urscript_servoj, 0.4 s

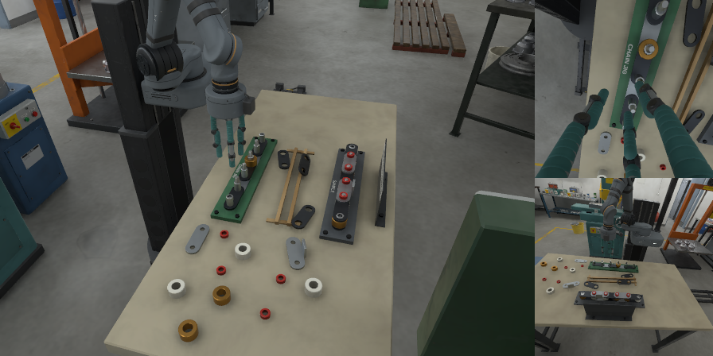R joints 85 -55 16 127 -11 44 -6, 321 -292 960, 0 0 -100, 57 82 0, 53. Torso joints 775. Base. Camera 649 -1123 1581, -20 76 -62, 97 26 -1
servoj([1.4753, -0.9649, 0.2805, 2.2087, -0.1970, 0.7632, -0.0979])
rq_move(150)
set_torso([0.775])
set_base([0.000, 0.000, 0.0000])

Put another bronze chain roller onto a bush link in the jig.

servoj([1.4776, -0.9622, 0.2836, 2.2054, -0.1950, 0.7640, -0.1050])
set_base([0.000, -0.050, 0.0234])
